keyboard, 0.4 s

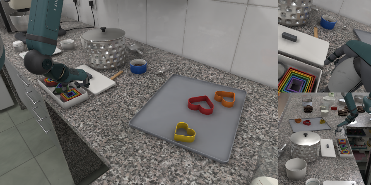R -262 428 674, -23 92 31, 82 1 57, 51, tips 15 2 124, 15 92 125, 6 43 73. Base. Camera 498, -2 56 83, 100 3 0

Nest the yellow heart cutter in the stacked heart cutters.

> d80 r2 s43 k2 e13 l2
